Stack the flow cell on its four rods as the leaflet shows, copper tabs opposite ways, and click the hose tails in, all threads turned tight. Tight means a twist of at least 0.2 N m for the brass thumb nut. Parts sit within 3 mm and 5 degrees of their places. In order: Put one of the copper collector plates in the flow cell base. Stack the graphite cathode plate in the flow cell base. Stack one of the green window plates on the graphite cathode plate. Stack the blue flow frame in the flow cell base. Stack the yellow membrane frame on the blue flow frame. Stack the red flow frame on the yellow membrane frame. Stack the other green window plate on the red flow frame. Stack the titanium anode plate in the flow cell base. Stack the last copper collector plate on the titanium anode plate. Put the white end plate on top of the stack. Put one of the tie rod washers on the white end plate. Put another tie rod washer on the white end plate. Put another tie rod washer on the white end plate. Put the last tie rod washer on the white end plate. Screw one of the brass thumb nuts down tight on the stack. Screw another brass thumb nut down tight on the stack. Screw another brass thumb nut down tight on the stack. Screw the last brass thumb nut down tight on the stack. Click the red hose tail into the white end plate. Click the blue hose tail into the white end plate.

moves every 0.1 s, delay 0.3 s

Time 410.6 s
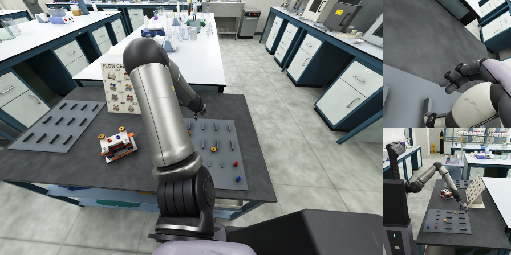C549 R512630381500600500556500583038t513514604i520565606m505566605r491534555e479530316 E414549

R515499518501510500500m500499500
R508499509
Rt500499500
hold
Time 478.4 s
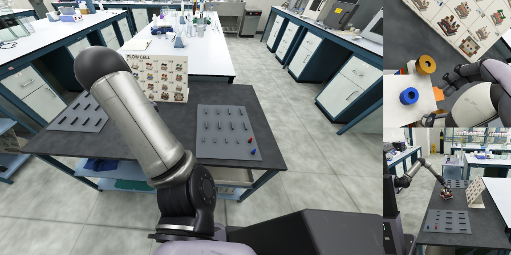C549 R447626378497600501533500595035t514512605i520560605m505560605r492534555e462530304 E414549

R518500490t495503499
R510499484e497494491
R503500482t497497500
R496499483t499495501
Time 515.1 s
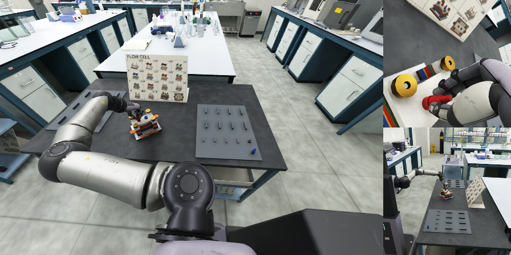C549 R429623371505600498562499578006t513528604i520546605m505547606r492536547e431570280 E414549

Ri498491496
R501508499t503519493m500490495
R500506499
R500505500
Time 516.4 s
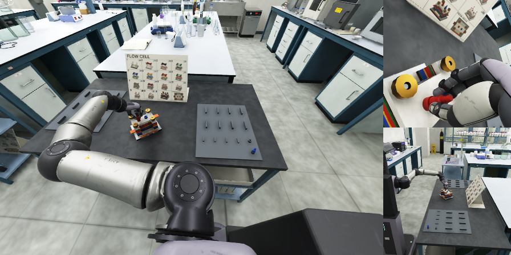C549 R429623371505600498562499578005t513528604i520546605m505546605r492536547e431569280 E414549

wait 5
Rt502518493
Rt501509498i499496499m500495498
Rt500499500i500501500m500501500
Rt500498500i500502500m500502500
Rt500497500i500503500m500503500
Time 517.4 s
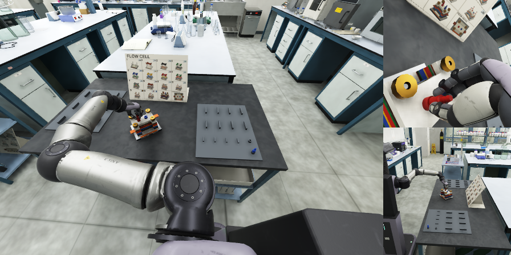C549 R429623371505600498562499578005t513528604i520546605m505546605r492536547e431569280 E414549

Rt500497500i500504500m500504500
R501499499t500493500i500509500m500510500r500499502
Rt500495500r500499504
Rt500497500r500499504
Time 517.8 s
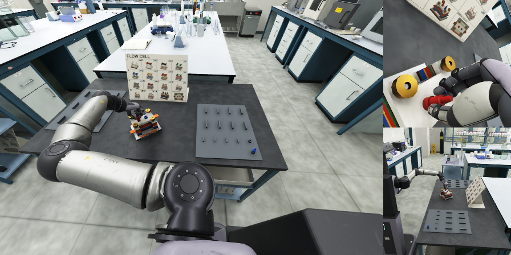C549 R429623371505600498562499578011t512525604i520549605m505549606r492536547e431569280 E414549

Rm501502500r500499505
Rr500499504
Rr500499504
hold
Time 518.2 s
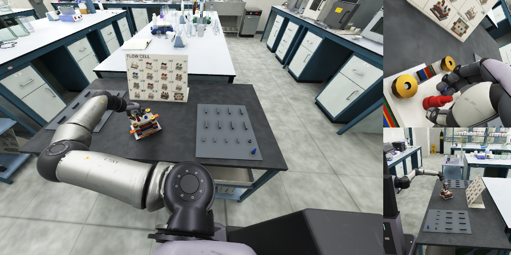C549 R429623371505600498562499578024t512521604i520557605m505558606r492535551e431569280 E414549

hold
R502503498
R503506498t500504500i500497500m500495499
R502506498i500496500
Rt500504500i500496500m500495500
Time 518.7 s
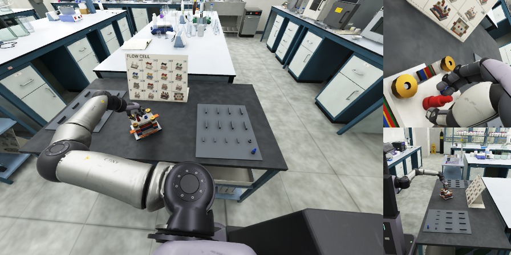C549 R429623371505600498562499578025t512521604i520557605m506558606r492534555e431569279 E414549

Rt500504500i500496500m500496500
R501499499i500496500m500496500
Rt500503500i500496500m500495500
Rt500499500i500496500m500495500
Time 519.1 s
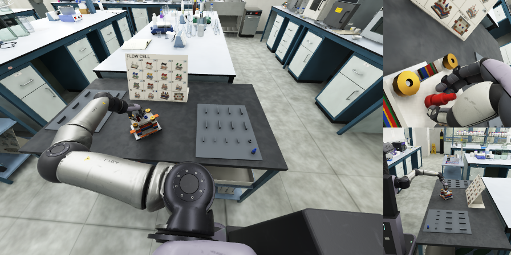C549 R430625370505600498563499578017t512524604i520554605m506553605r492534555e431570279 E414549

Ri500495500m500495500
Ri499500500m500495500
Rm500497500
Rt500505499i499498499m500499499
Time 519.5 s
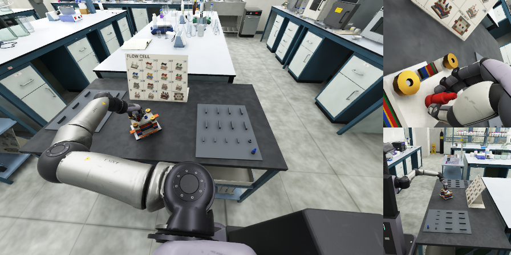C549 R430625370505600498562499578011t513526604i520550605m506548605r492534555e431570279 E414549

Rt501508498i499495499m499498498r500500498
Rt500506499i500496499
Rr500500497
Rt500505499i500496499m500497499
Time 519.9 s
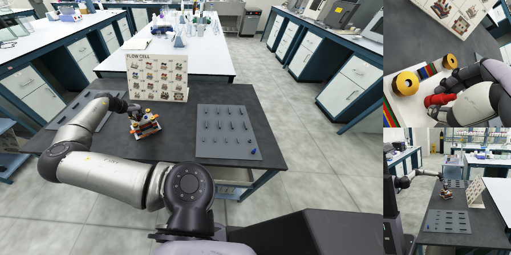C549 R430625370505600498562499578011t513525604i520550605m506546606r492534555e431570279 E414549

Rt501506499r500500498
Rt501507498i499495498r500500498
Rt501508498i499494498m500496498r500500498
Rt501507498i499495498r500500498
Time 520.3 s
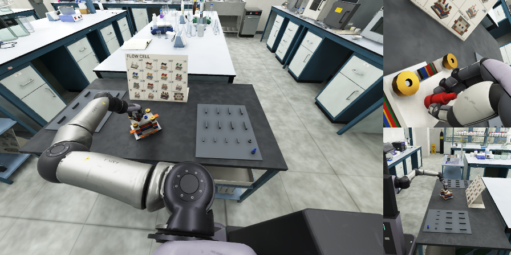C549 R430625370505600498562499578008t512527604i520548605m505546605r492534553e431570279 E414549

Rt501509498i499494498r500500498
R500498499t501510497i498494498m500495498r500500498
R499495499499500500500r500501498
R499493499t501508497m500496498
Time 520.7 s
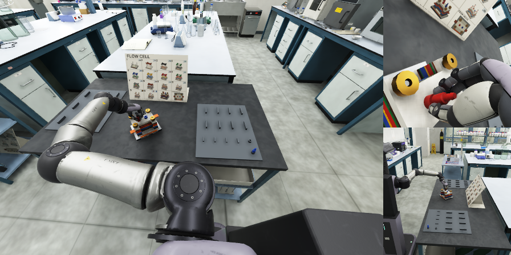C549 R430625370505600498562499578007t512527604i520548605m505546605r492534550e431570279 E414549

R499491499t501507498i499495498r500501499
R500492499r500501499
R501493499t502507498m499498499
R501493499
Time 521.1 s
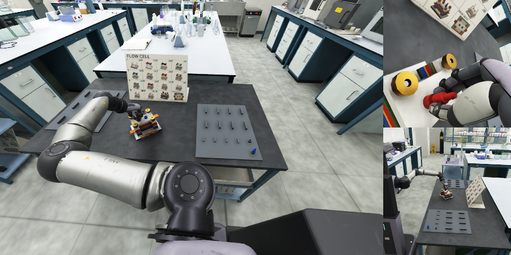C549 R430624370505600497562499578007t512528604i520548605m506546605r492535548e431569279 E414549

R501492499
R501491499m500498499
R501491499
R501491499
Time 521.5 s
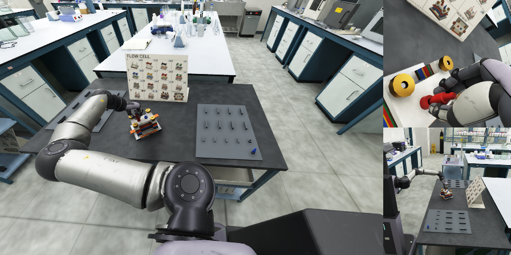C549 R430622370505600497562499578007t512527604i520548605m505545605r492536547e431568279 E414549

R501492499
hold
hold
hold
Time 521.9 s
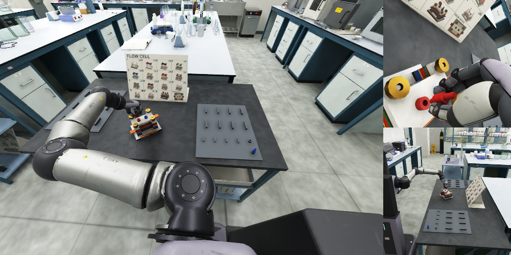C549 R430619370505600497562499578007t513527604i520548605m505545605r492536547e431566279 E414549

R500499499
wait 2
R501500498
R502502496
R502503496
R502504496
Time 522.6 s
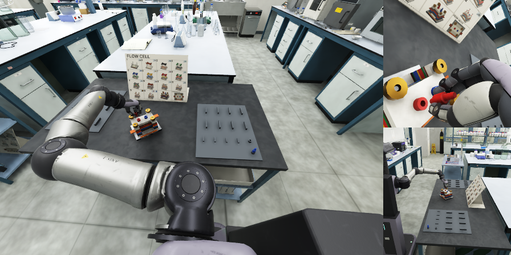C549 R430618370505600497562499578007t513527604i520548605m505545605r492536547e431566279 E414549

R501504498
R501504499
R501503499
R501503499
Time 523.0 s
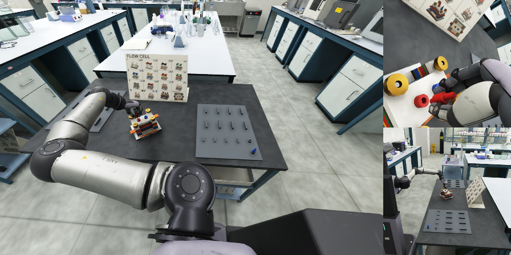C549 R430619369505600497562499578007t513527604i520548605m505545605r492536547e431566278 E414549

R501502499
R501502499
R501502499t501507498i499494498m500499500
R501503499
